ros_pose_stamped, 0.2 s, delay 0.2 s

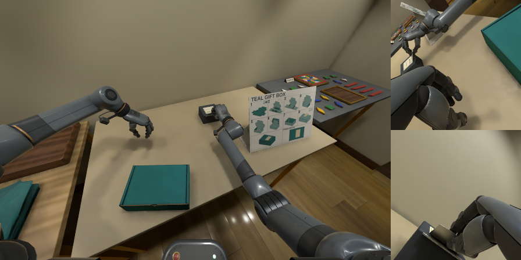R 786 -117 882, 75 22 -62, 59 19 78, 0, tips 17 37 124, 24 52 124, 6 52 125, -13 50 121. L 565 258 913, -2 14 -99, -20 97 14, 22, tips 17 -28 124, 25 -66 124, 6 -66 124, -14 -66 121. Base. Head 0 45. Camera 132 0 1380, 71 0 -71, 0 -100 0
right_pose: {position: {x: 0.7862, y: -0.1171, z: 0.8819}, orientation: {x: 0.532, y: 0.726, z: 0.348, w: 0.263}}
right_gripper: {position: 0.0000}
right_thumb: {thumb_x: 0.0173, thumb_y: 0.0372, thumb_z: 0.1239}
right_index: {index_x: 0.0239, index_y: 0.0520, index_z: 0.1243}
right_middle: {middle_x: 0.0056, middle_y: 0.0521, middle_z: 0.1250}
right_ring: {ring_x: -0.0128, ring_y: 0.0499, ring_z: 0.1213}
left_pose: {position: {x: 0.5652, y: 0.2580, z: 0.9132}, orientation: {x: 0.102, y: -0.992, z: -0.069, w: 0.005}}
left_gripper: {position: 0.0217}
left_thumb: {thumb_x: 0.0173, thumb_y: -0.0279, thumb_z: 0.1236}
left_index: {index_x: 0.0252, index_y: -0.0659, index_z: 0.1244}
left_middle: {middle_x: 0.0056, middle_y: -0.0663, middle_z: 0.1241}
left_ring: {ring_x: -0.0143, ring_y: -0.0664, ring_z: 0.1208}
base: {forward: 0.0000, left: 0.0000, turn_left: 0.000}
head: {pan: -0.001, tilt: 0.786}

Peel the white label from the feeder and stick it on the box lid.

right_pose: {position: {x: 0.8146, y: -0.1079, z: 0.9434}, orientation: {x: 0.532, y: 0.725, z: 0.349, w: 0.264}}
right_thumb: {thumb_x: 0.0193, thumb_y: 0.0573, thumb_z: 0.1159}
right_index: {index_x: 0.0229, index_y: 0.0410, index_z: 0.1203}
right_middle: {middle_x: 0.0056, middle_y: 0.0461, middle_z: 0.1220}
right_ring: {ring_x: -0.0130, ring_y: 0.0470, ring_z: 0.1212}
left_pose: {position: {x: 0.5653, y: 0.2579, z: 0.9132}, orientation: {x: 0.102, y: -0.992, z: -0.069, w: 0.005}}
left_gripper: {position: 0.0220}
left_thumb: {thumb_x: 0.0172, thumb_y: -0.0279, thumb_z: 0.1237}
left_index: {index_x: 0.0249, index_y: -0.0663, index_z: 0.1244}
left_middle: {middle_x: 0.0056, middle_y: -0.0662, middle_z: 0.1242}
left_ring: {ring_x: -0.0144, ring_y: -0.0663, ring_z: 0.1209}
